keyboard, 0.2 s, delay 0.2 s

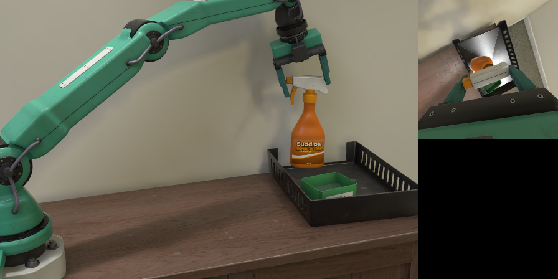R 218 265 1232, 27 95 17, 96 -27 -1, 88. Camera 527, -1 30 95, 100 4 0

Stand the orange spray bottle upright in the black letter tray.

> a1 f21 s1 l1 x8
